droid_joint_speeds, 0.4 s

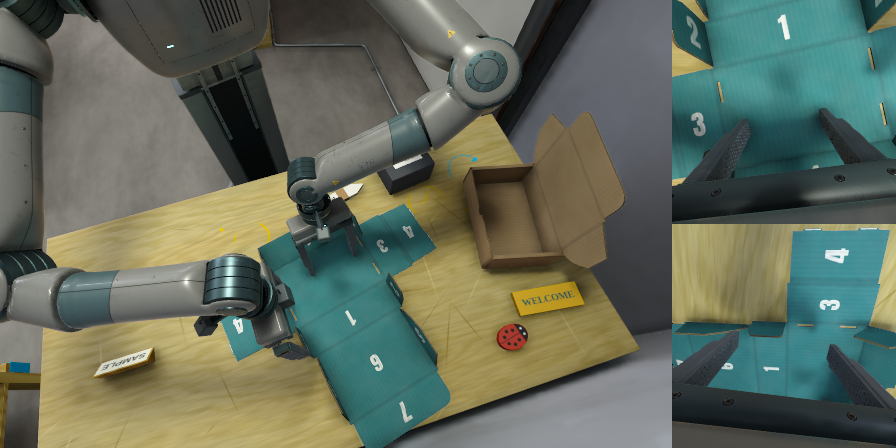R joints 63 29 -76 100 -116 85 -17, 604 -91 104, 9 12 -99, -99 10 -8, 128. L joints 75 20 -117 115 43 -73 108, 500 48 18, 31 -1 -95, -3 -100 0, 100. Torso joints 808. Base. Camera 769 -34 836, -39 15 -91, 45 89 -5

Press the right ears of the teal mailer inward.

[-0.06, -0.17, -0.10, -0.27, -0.02, 0.07, 0.09, 0.00, 0.00, 0.00, 0.00, 0.00, 0.00, 0.00, 0.00, 0.22, 0.000, 0.000, 0.000, 0.000]
